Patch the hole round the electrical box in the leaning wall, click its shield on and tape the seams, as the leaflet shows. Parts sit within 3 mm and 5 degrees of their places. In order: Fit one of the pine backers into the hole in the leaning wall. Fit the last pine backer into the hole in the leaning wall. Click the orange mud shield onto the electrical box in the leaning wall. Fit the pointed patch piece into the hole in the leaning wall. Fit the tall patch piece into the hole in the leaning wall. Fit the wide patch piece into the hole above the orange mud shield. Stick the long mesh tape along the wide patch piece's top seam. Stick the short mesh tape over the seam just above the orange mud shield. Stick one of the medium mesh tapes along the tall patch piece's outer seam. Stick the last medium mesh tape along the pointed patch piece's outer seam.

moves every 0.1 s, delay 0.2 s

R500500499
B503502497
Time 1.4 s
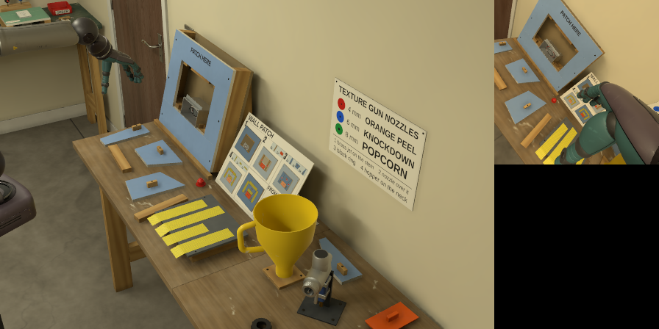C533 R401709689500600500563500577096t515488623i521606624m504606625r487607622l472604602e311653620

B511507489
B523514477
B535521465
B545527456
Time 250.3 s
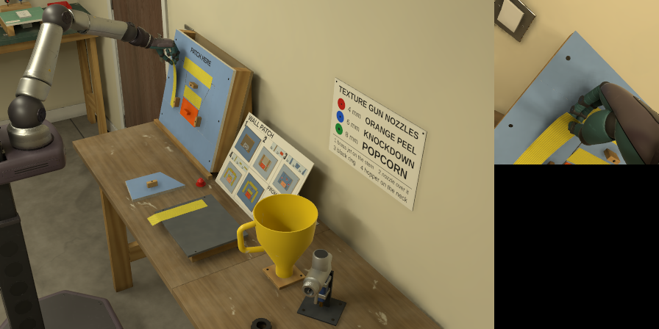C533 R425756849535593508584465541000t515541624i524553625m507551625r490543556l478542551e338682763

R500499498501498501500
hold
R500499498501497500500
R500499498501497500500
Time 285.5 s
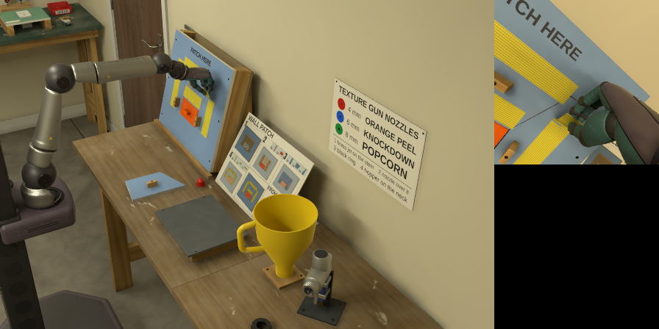C533 R462759782531594516580465548000t515540623i524551625m506550625r490543556l478542551e346717718

hold
hold
Rt500509497i499497499m500496498
Rt500503499i500499499m500499499
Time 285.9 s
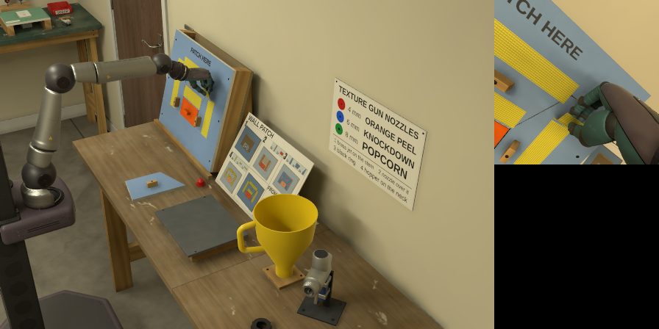C533 R462759782531594516580465549000t515540623i524551625m506550625r490543556l478542551e346717718

Rt500499500i500501500m500501500
Rt500497500i500503500m500503500
Rt500495500i500505500m500505500
Rt500492500i501509500m500511500r500498504l500498504
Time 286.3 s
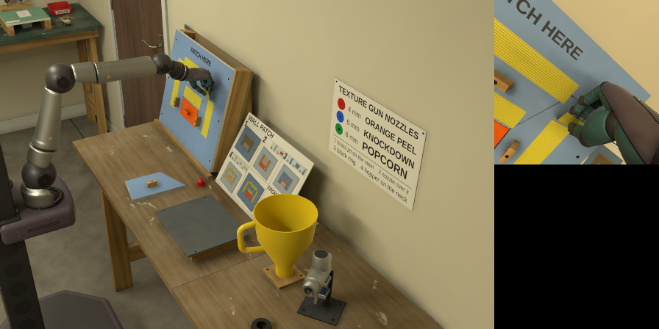C533 R462759782531594516580465549000t515538624i524553625m506551625r490543556l478542551e347717718

Rt500496501i500507501m500512501r500499504l500499503
Rm500510501r500498507l501498506
R499498499m501507500l500500503
R501493499m501500500r500500504l500500503
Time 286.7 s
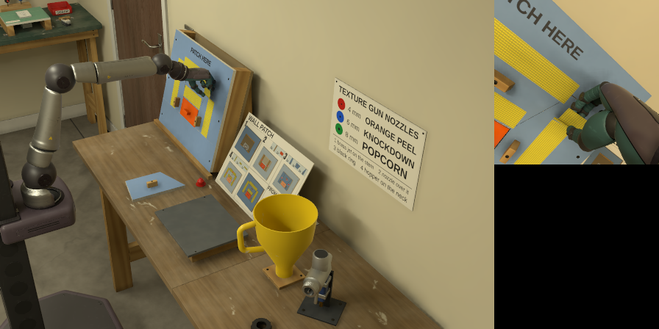C533 R462759782531594516580465549014t514532624i524561625m506562625r490541559l478540554e346717718

R502487500i500501500m500497500r500500502l500500502
R504481501m500496500r500500502
R504478501
R504477501500500500500r500500502l501500501
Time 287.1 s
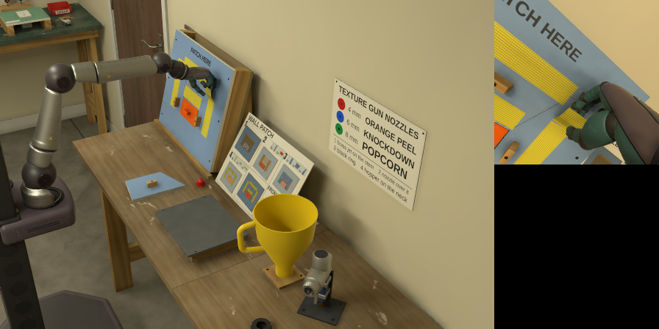C533 R463757783531594516580465549015t515533624i524562626m506563625r490541564l478540558e347718719

R502476500i499499499m500499500
R501478499
Rm500501500l500499501
Ri500501499
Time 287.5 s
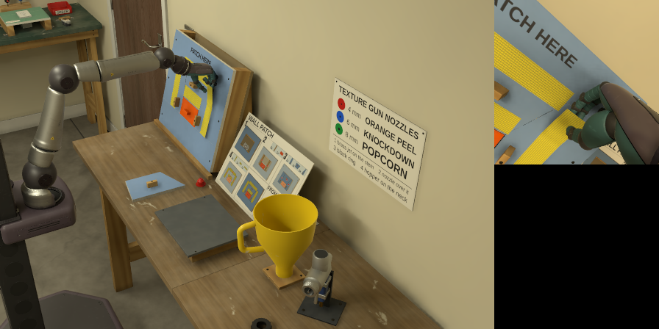C533 R464754784529595515581467549013t515533624i523561626m506560625r490541566l479540559e349719720

Rm500502501
hold
hold
hold
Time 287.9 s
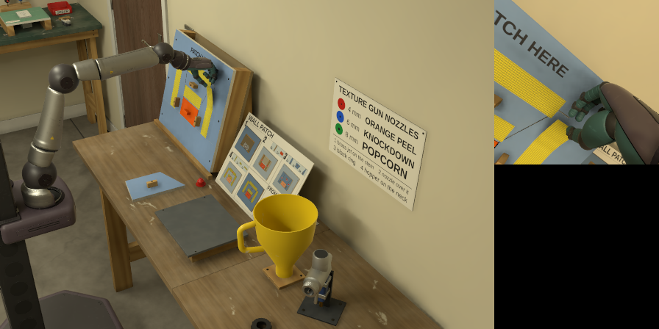C533 R464748783531594516580465549014t515533624i523561625m506562626r490541566l479539560e348718720

Rm500499500
R499502499
R500503500
R500503500
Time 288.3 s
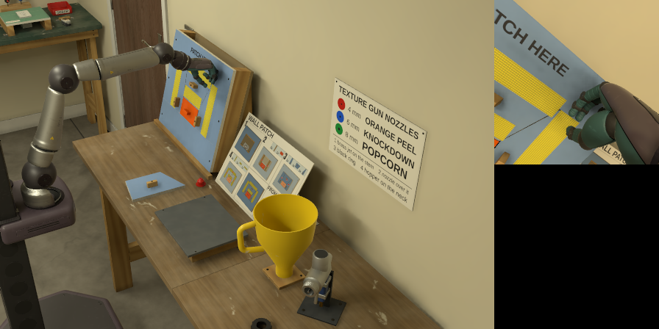C533 R465750783531594516580465549014t515533624i523562625m506562626r490541566l479539560e349718720

hold
hold
hold
hold
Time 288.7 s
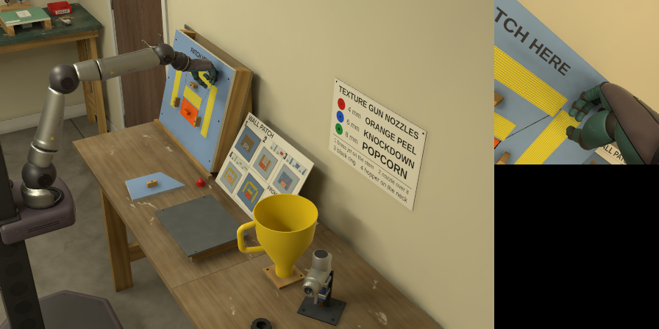C533 R465751784531594516580466549013t515533624i523562625m506561626r490541566l479539560e349719720

R494510497501501501500
R489521496501502501500
R489529496502502501500
R492530498501502501500
R497529499
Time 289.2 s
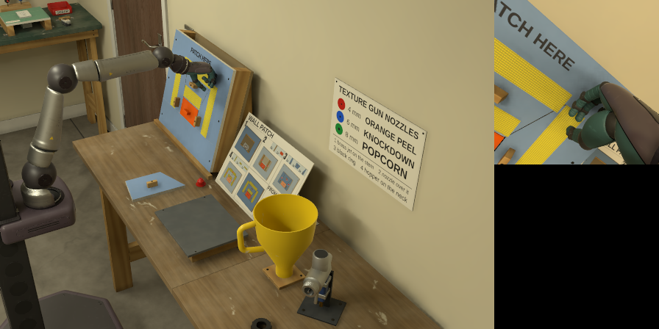C533 R462756783530594517581466547013t515533624i523562625m506561626r490541566l479539560e347718719

R499528499
R497533497
R493539495m500501500
R490546493m500503500
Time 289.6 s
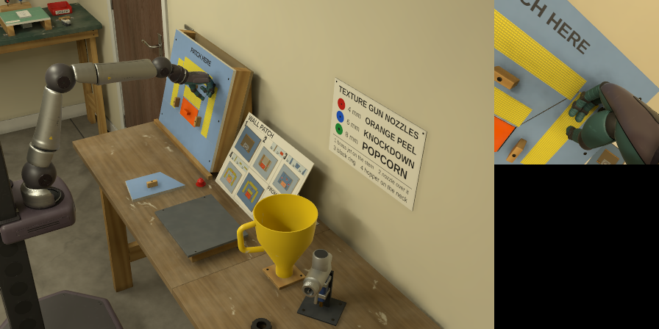C533 R462766783530594517582466546012t515533624i523562625m506559625r490541566l479539560e346718719

R489549493m500504501
R488550493m500506501
R488550493m500506502
R488550493
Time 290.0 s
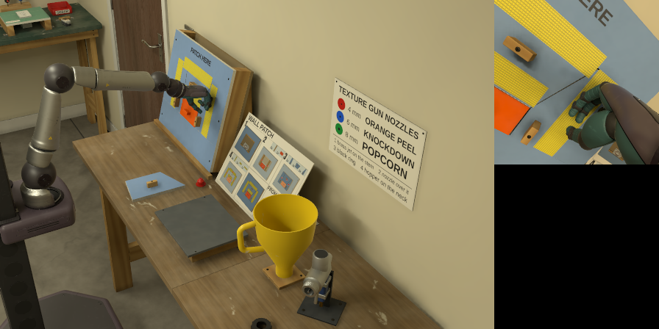C533 R458782781530594517582466546012t515533624i523562625m506559624r490541566l479539560e346717718

R488550493m501506502
R488548493m501506502
R488544492m501506502
R487533492m500506502
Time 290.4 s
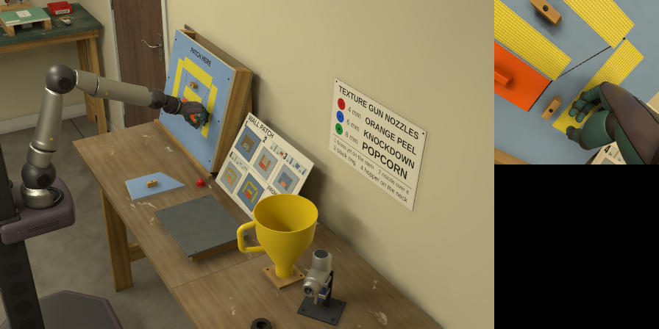C533 R454796779530594517582466546013t515533624i523562625m506560624r490541566l479539560e348718717

R488521492m500505502
R491510494
R494503496m500499500
R497500498m500496499
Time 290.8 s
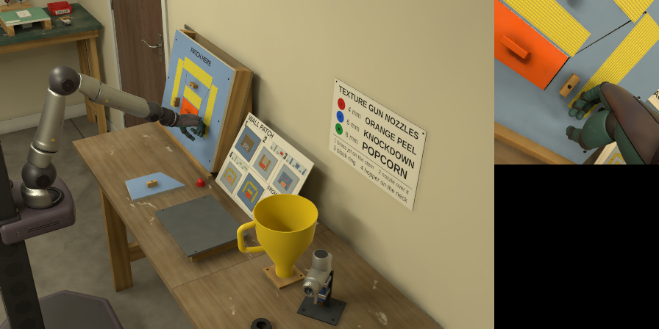C533 R450805777530594517582466546016t515533624i523562625m507566627r490541566l479539560e350718716

hold
hold
hold
hold
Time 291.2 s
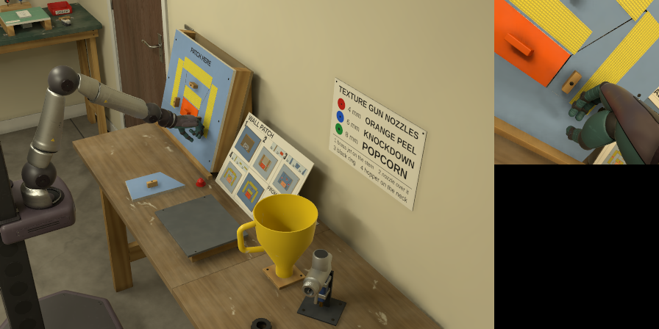C533 R450805777529594517582466546014t515533624i523562625m507562626r490541566l479539560e350718715

R499498499
R499497498
R499496498
hold
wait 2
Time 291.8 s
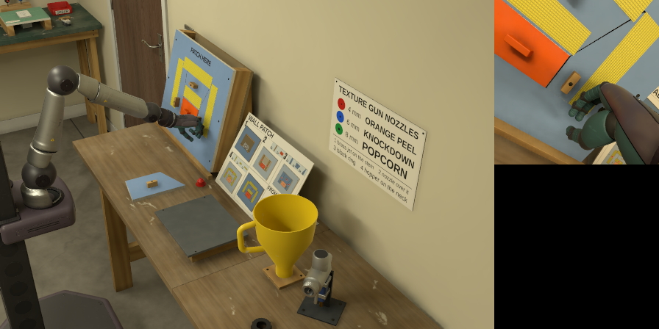C533 R450804776529594517582466546014t515533624i523562625m507562626r490541566l479539560e349718715

R490494494
R480489488t500493500i500506501m500506500
R469481482t500482500i500518501m500517500
R462476478t500471500i500529501m500528500
R458471476t500464499i500535499m500535499
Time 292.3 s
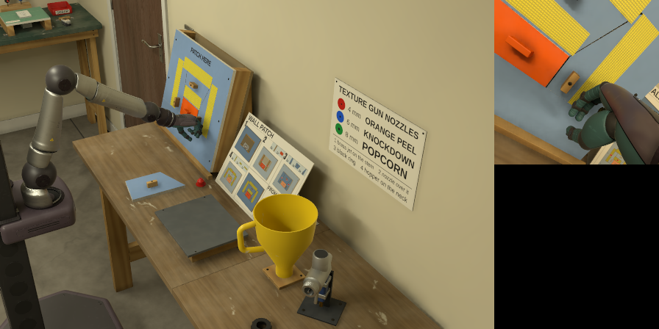C533 R445802774529594517582466546026t515527625i523568626m507568626r490541566l479539560e344715712

R457468475t501470498m500529499
R459468476i500515498
R464471478i500506499
R472478483
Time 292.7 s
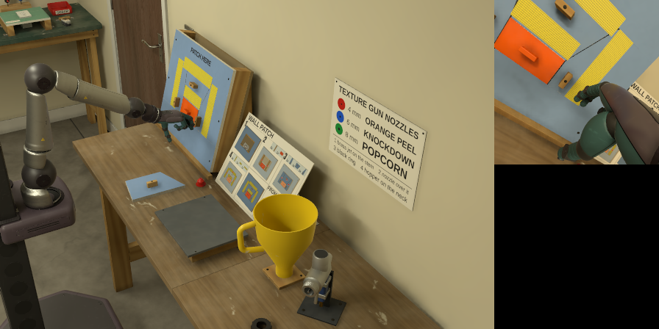C533 R432792766530594517582466546096t515489623i524603625m507605625r490541566l479539560e327712704

R480485487
R489492492
hold
hold
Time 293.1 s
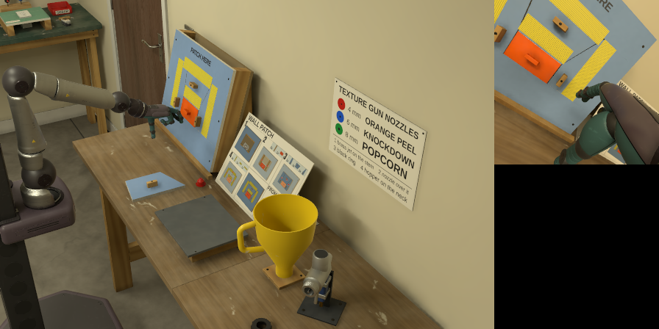C533 R424786762530594517582466546096t516487623i524605625m507606625r490541566l479539560e318711698

hold
hold
hold
hold
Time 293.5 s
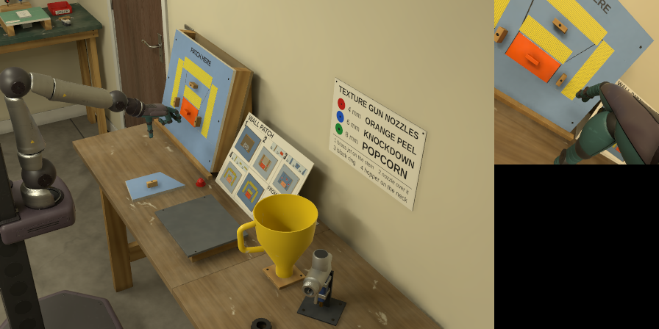C533 R424786761529594517582466546096t516487623i524605625m507606625r490541566l479539560e317711697

hold
hold
hold
hold
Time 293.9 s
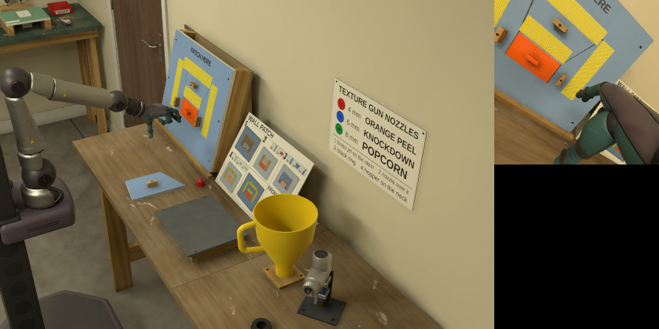C533 R424786761529594517582466546096t516487623i524605625m507606625r490541566l479539560e317711697

hold
hold
hold
hold
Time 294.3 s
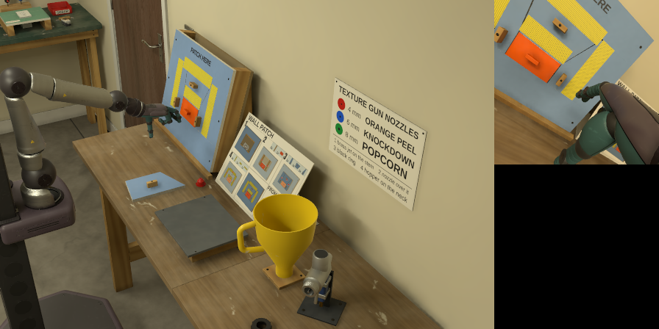C533 R424786761529594517582466546096t516487623i524605625m507606625r490541566l479539560e317711697

done
